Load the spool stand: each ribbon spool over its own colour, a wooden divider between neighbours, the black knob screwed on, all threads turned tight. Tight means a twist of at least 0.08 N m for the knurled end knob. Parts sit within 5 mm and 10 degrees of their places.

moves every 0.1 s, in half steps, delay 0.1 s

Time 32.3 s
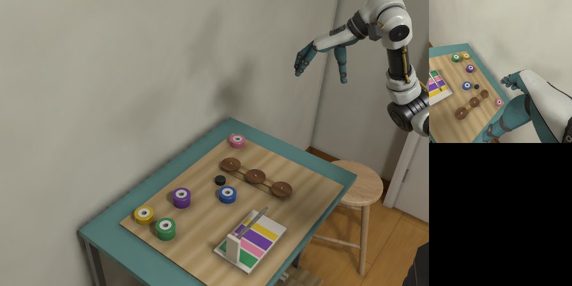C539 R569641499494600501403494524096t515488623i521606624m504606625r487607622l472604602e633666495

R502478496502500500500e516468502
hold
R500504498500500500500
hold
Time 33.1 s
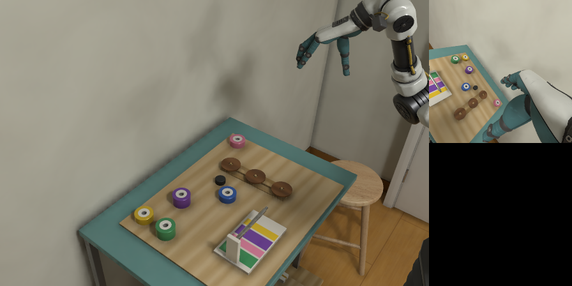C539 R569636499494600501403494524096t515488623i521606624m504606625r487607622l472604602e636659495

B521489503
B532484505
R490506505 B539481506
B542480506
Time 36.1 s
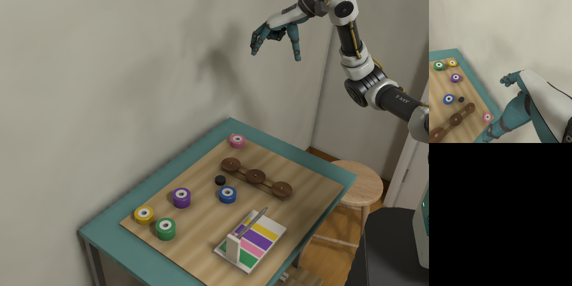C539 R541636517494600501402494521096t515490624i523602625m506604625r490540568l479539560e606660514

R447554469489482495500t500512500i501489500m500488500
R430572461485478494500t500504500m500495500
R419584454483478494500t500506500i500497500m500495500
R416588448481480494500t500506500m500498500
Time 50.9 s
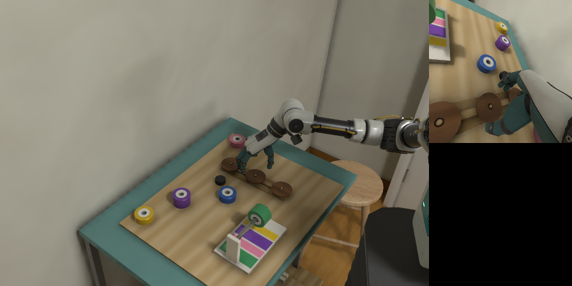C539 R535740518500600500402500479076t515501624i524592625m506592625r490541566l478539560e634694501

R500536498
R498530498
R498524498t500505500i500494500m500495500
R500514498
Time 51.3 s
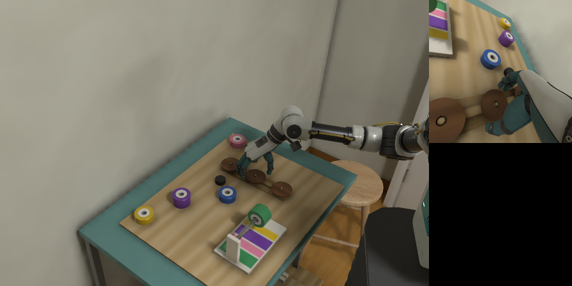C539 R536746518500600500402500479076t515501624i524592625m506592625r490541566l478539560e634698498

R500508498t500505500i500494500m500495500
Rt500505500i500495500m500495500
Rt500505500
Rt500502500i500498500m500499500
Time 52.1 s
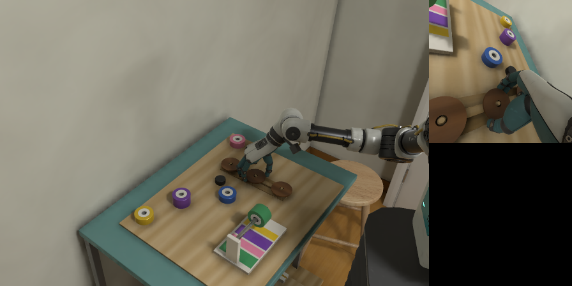C539 R536748518500600500402500479061t515508624i524584625m506585625r490540564l479539558e633699497

R500498498r500500497l501500498
R500492498r500500497l500500498
R498480498r500500497l500500498
R498466496498504498500
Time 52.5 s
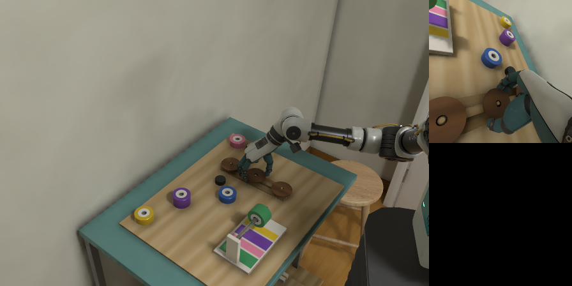C539 R536747518500600500402500479061t515509624i524584625m506584625r490540561l479540555e634698497

R501456490485516495500r500501497l500501498
R504454479469532491500
R507464471452548485500
R508474463441558478500r500501498l500501498
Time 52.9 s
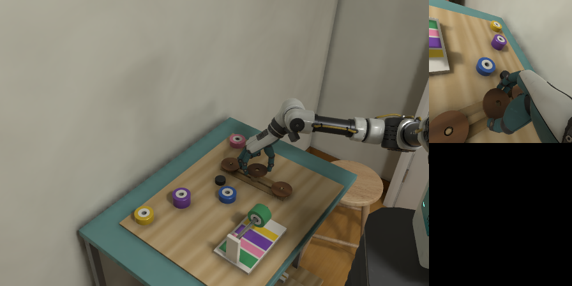C539 R537737514504598480400504499061t515509624i524584625m506584625r490541558l478541553e636691503

R510484461437562472500
R508488459434564469500
R508490459436562466500i499492500r499502499
R510492459436560464500
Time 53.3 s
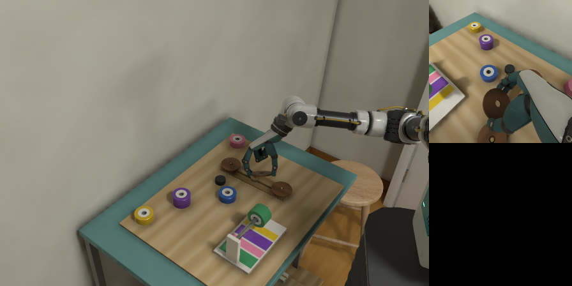C539 R538734505505581441409528531061t515509624i524584625m506584625r490542556l478541551e637688505

R510494459438558460500
R512496459439558456500
R512498457439556452500
R514500456440552450500
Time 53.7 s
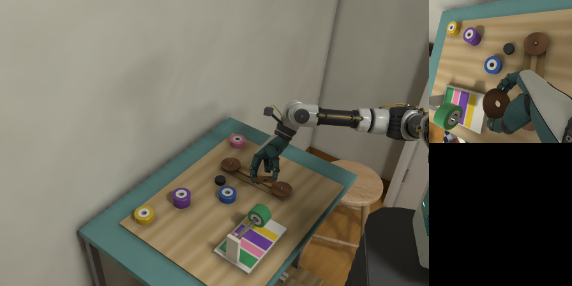C539 R541731495490543410445573541061t515509624i524584626m506584625r490543556l478542551e639686506

R514502458442550448500
R516504458444550444500
R516508458444548442500
R516510458445546439500
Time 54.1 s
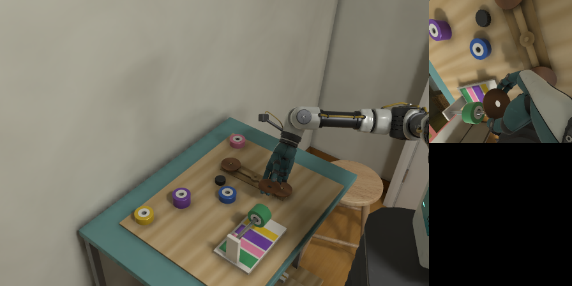C539 R543730487470516406485597521061t515509624i524584626m506584625r490543556l478542551e640685506

R518514458447542437500
R515516454449540437500
R505516451458532446500
R495516450468524459500
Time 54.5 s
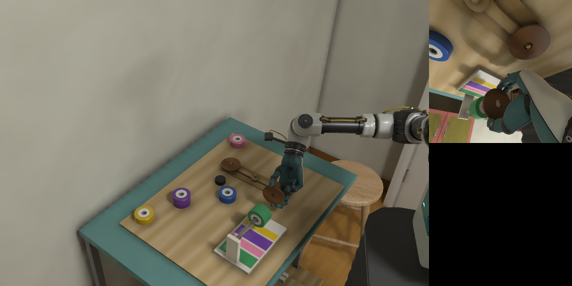C539 R545732477444501417533592478061t515509624i524584626m506584625r490543556l478542551e642689503

R484510459482514478500
R481504470
R486502483
hold
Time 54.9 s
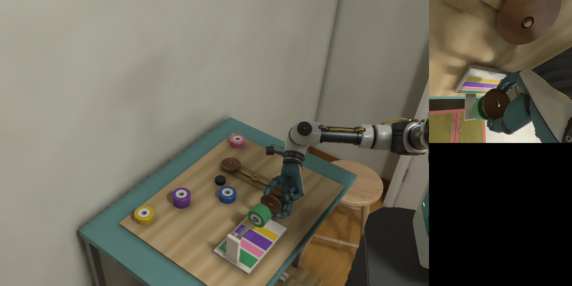C539 R543733471439500421540586469061t515509624i524584626m506584625r490543556l478542551e641694500

hold
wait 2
R496500496502506498500
R493500495504510496500
R493500491504508498500
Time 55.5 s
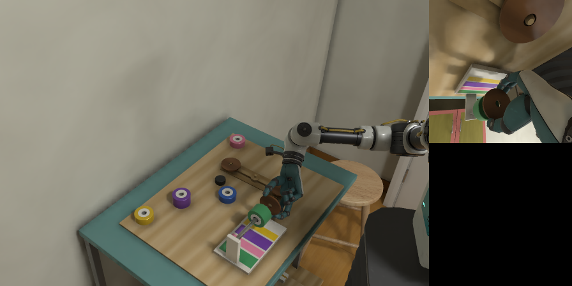C539 R542733471438500422540586469061t515509624i524584626m506584625r490543556l478542551e641695499

R491500489
R486502483
R482502480
R482502478
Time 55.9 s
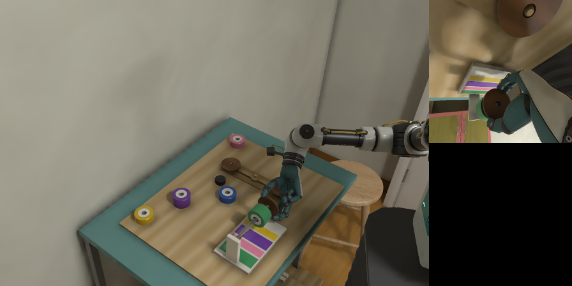C539 R540733469435502424539586469061t515509624i524584626m506584625r490543556l478542551e641696498

R482502478
R484502480
R486502483
R491502487
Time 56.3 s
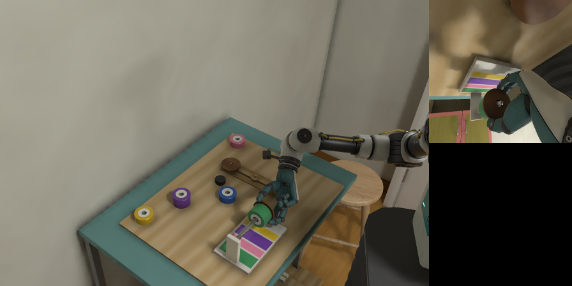C539 R537733465435502424540586469061t515509624i524584626m506584625r490543556l478542551e638701494

R493502491
hold
hold
R500502498
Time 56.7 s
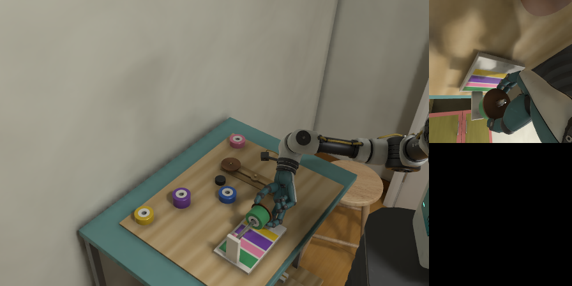C539 R536733463435502424539586469061t515509624i524584626m506584625r490543556l478542551e637703492

hold
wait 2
Rt500507500i499495500m500497500
Rt500501500i500499500m500499500
Rt500498500i500502500m500502500
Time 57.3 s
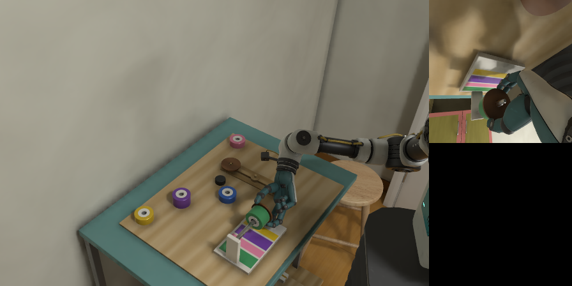C539 R536733463435502424539586469061t515508624i524584626m506585625r490543556l478542551e637703492

Rt500496500i500504500m500504500
Rt500493500i500508500m500508500r500499502l500499501
Rt500494500m500506500r500498504l500500503
Rt500497500i500503500r501497505l500499503
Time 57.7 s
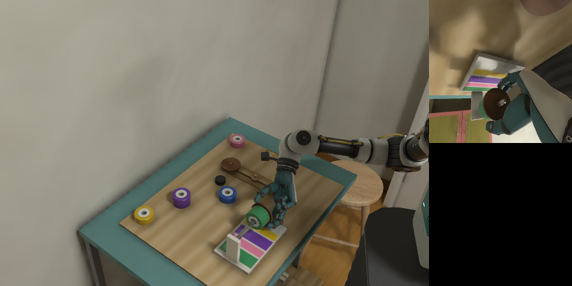C539 R536733463435502424539586469074t515502624i524591626m506591625r490542557l478541552e637703492

Rr500499506l501498506
Rt500501500
Rr500501503l500500503
R502502504r500500502l500500502
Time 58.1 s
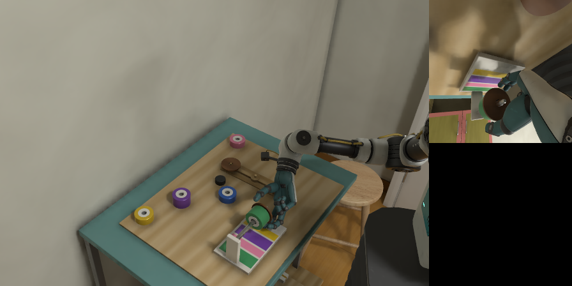C539 R536733463435502424539586469076t515501624i524592626m506592625r490541563l478539558e637703492

R511502513r500500502
R519498530504496500500l501500501
R517490550512488503500r500499501
R506484572527476511500
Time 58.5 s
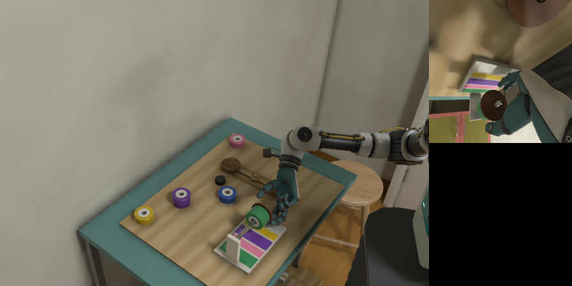C539 R539732468437504423540587471076t515501624i524592626m506592625r490541565l479539559e639700495

R488484596547468527500
R474488613562462538500
R467492622571460543500
R467496622571462541500
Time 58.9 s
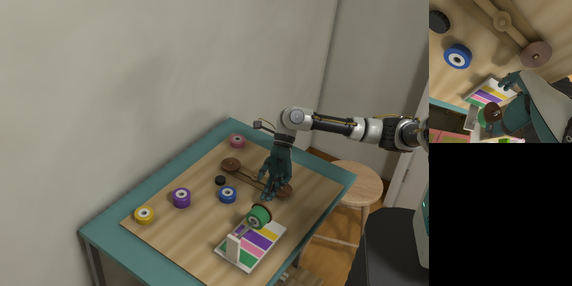C539 R537730488453522414523597512076t515501624i524592626m506592625r490540566l479539559e633693502

R469500624572464537500
R471502622572466531500t500505500i499496500m500495500
R471502622571468525500
R470502620568468519500
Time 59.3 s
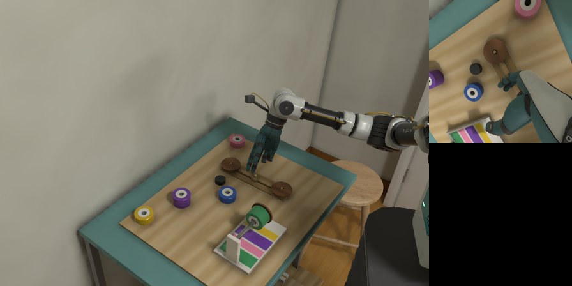C539 R531730515466553422491580559071t515504624i524590626m506590625r490540566l479539559e626692502

R470502620570468513500t500503500
R472502618571468507500t500508500i500497500m500497500r500501498l500500499
R474500617572466500500t500501500i500501500m500499500r500501500l500499500
R476502615574464494500t500498500i500499500r500500501l500500501
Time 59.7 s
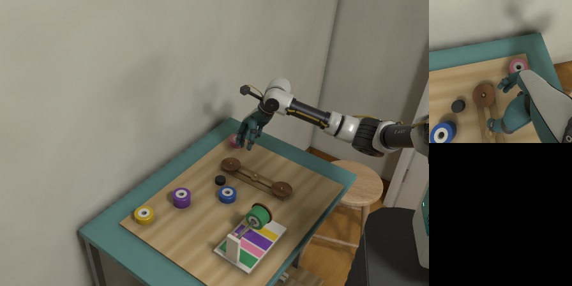C539 R526731544479586454465537586061t515510624i523587626m506586625r490541565l479539559e611694499

R479506605575466486500m500501500l500500501
R483516586568470481500i500499500
R486528560552476480500
R491536533533484485500
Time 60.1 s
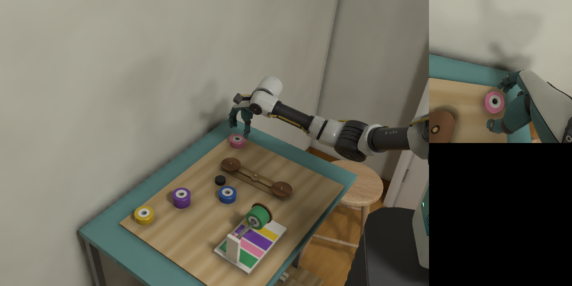C539 R523734563494599490449506586065t515507624i523587626m506587625r490540566l478539560e601694495

R495538513515494490500
R498530500
R500516496502500500500
hold
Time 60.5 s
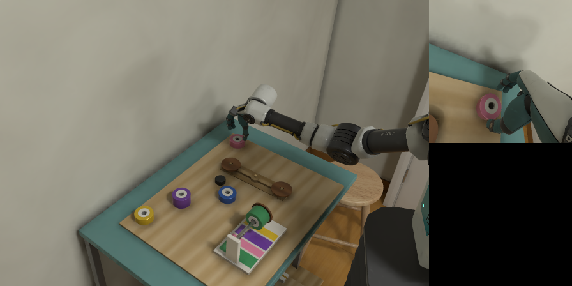C539 R522740567500600499445501584065t515507624i523587626m506587625r490540566l478539560e595694492

hold
R500500498
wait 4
R502498498
hold
hold
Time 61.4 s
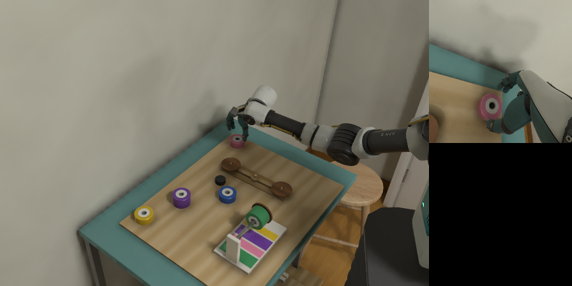C539 R522740567500600500445500584065t515507624i523587626m506587625r490540566l478539560e595694491

hold
R502512496
R502524496
R502534496
R500534498
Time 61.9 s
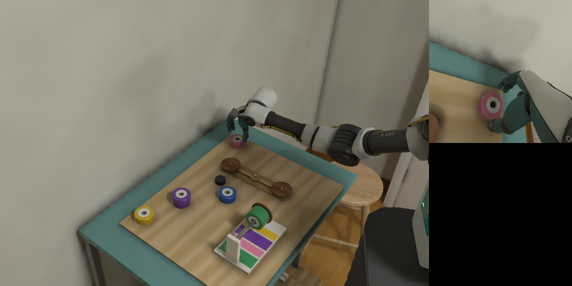C539 R523742566500600500445500584065t515507624i523587626m506587625r490540566l478539560e595695491

R502530498
R502522498t500505500i500496500m500495500
R500512498i500491500
R500506498t500505500i500496500m500495500
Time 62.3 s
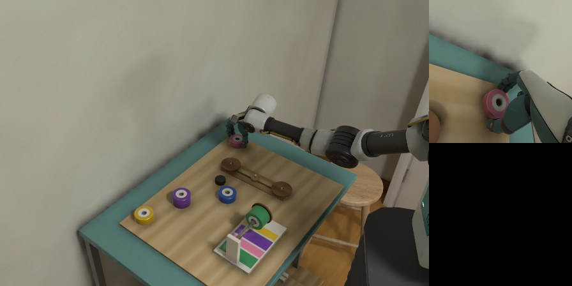C539 R523749566500600500445500584060t515509624i523585626m506584625r490540566l478539560e594695490

Rt500504500i500496500m500495500
Rt500504500i500497500
Rt500502500i500498500m500499500r500500499
Rt500507499i500497499m500499499r500500498l501500498
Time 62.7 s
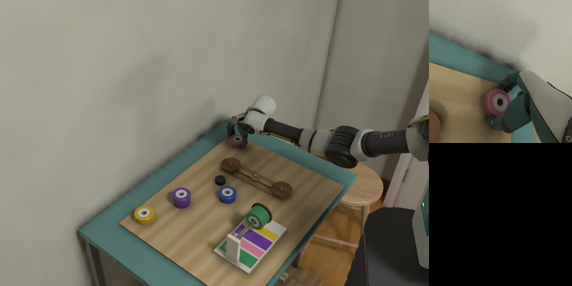C539 R523749566500600500445500584053t515512624i523580626m506580625r490540566l478539560e593695490

Rt501512499i500495499m500497499r500500497
Rt501511499m500496499r500500497l501500497
Rt501511499i500493499m500493499r500500497
R500498498i499492499r500500497l501500497
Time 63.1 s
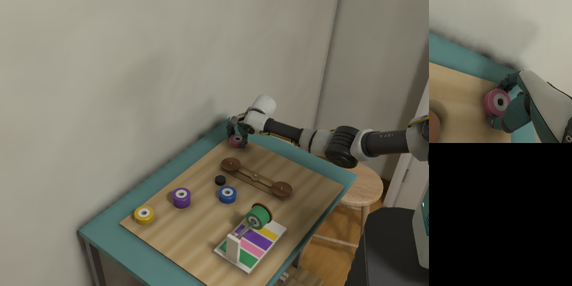C539 R523749566500600500445500584050t515514624i524580625m506580625r490540564l479539558e593695490

R500492498t501511499r500500497
R500478498r500500497l500500498
R502466498500500502500r500501497l500500498
R505462489493504509500
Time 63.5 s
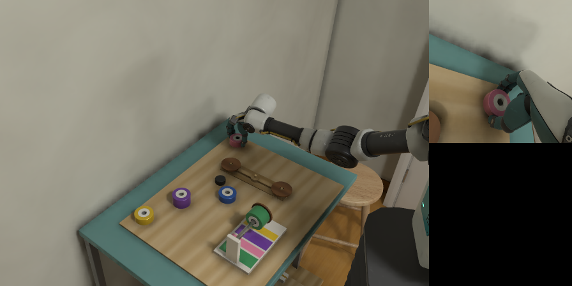C539 R522746566500600500445500584048t515515624i523578625m506578625r490540560l479539554e595695490

R510462477482508516500t500509499i500495500m500497500r500501498l500501498
R515468454462516522500t500508499i500496500
R519476434446524524500t500507499m500498500r499501499
R523484417438528521500t501505500i500497500l500501499
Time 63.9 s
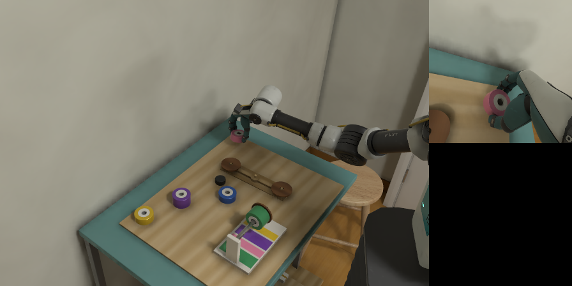C539 R524739559487598482452509587047t515515624i524578625m506578625r490541557l479540552e607696495

R526490407433530515500t501504500r500501500l500501500
R530492400430530505500t501503500m500498500r500501501l500501501
R533490394428530500500i500498500m500499500r500500502l500500502
R535488390427530492500
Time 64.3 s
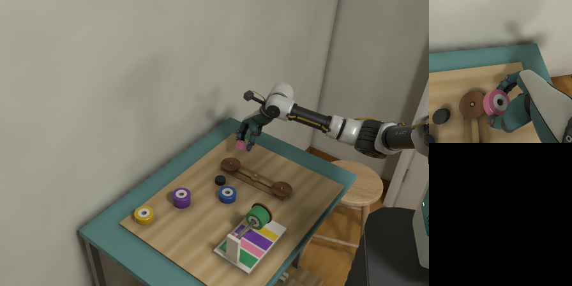C539 R528736542473582450466541585048t515514624i524578626m506578625r490542557l478541552e618695500

R535488388426530486500r500499502l501499502
R536488386425530480500
R538490381425530476500
R540496381426530469500
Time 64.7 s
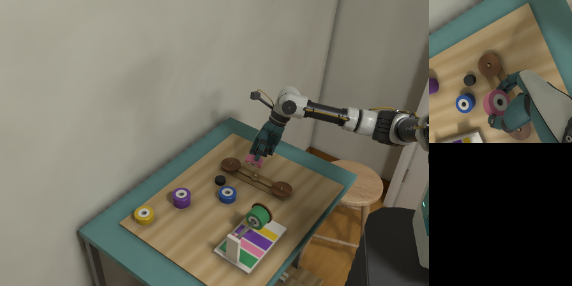C539 R535732518464551422488581558049t515514624i524578626m506578625r490541560l479540554e631688505

R542500379426532464500
R541506377425534460500t500505499m500498499
R538512381429534459500i499497499l500500499
R523516395442530468500t500507499i499495499m500496499r500501499
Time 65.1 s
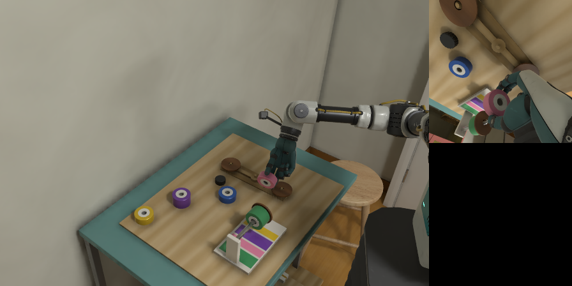C539 R543731493452517414518598510049t515514624i524579626m506578625r490541560l479540555e640684507

R505516417459524478500t500508500
R490512443479516490500t501510500i500494500m500495500r500501498l500501498
R484506463492508497500t501510499r500501498
R486502483t501509499i500495500m500496499r500501498
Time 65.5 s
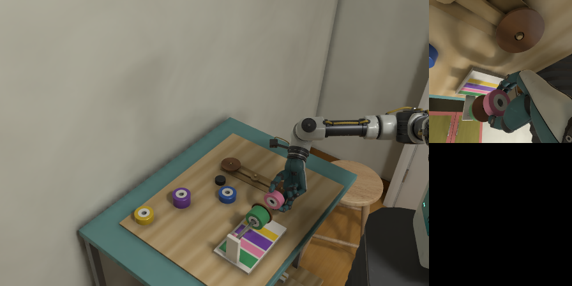C539 R545732474439500421533591475048t515515625i524578625m507578625r490542558l478541553e644689503

Rt500506499i499496499m500497499
Rt500504499i499497499m500498499r500499500
Rt500503500i500498500r500499502l501499502
Rm500499500r500499503
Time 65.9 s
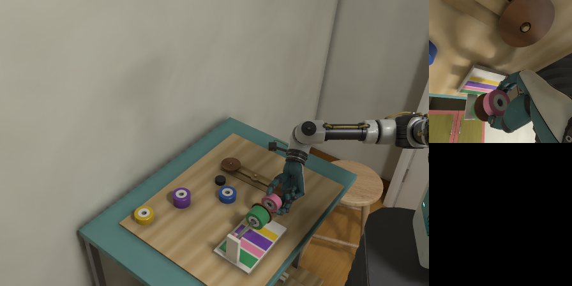C539 R544732473438500421533591474048t515514624i523578625m507577625r490543557l478541552e644690502

Rt500506500i500497500l501499502
R498504498m500498500l500500501
hold
R498504498t501505500
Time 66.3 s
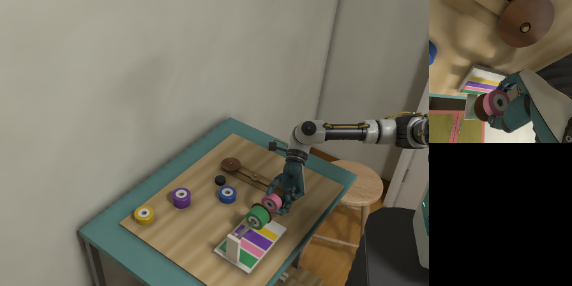C539 R544733473438500421533591474048t515514625i524578626m507578625r490542560l479540554e644690502

hold
Rt501504500
R498502498
R495502494500498502500r500500501
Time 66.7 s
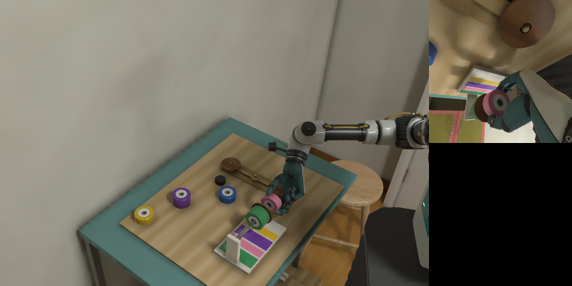C539 R544733473438500421533591474049t516514625i524578626m507578625r490542560l478540555e644691502

R491502489498496502500t500505499
R486502483498496502500
R484502480t500506499
R481502476r500500499
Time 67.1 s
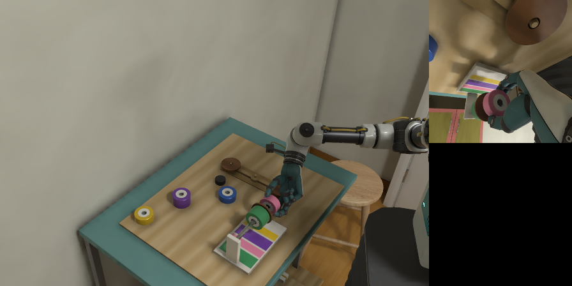C539 R542733471440498420532591474049t515514624i524578626m507578625r490542561l478540555e641695499

R482502478
R482500478
R482502478
R481502476
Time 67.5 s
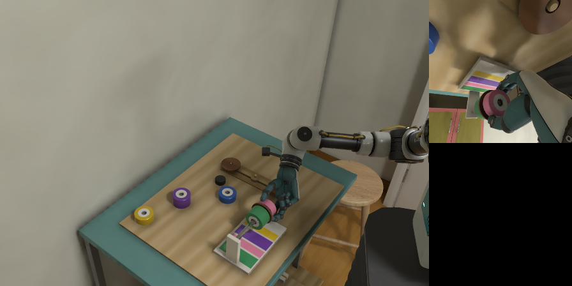C539 R539733467440499420532591474049t515514624i524578626m507578625r490542560l478540555e640699496

R481502476
R486502479
R491502487
R493502493
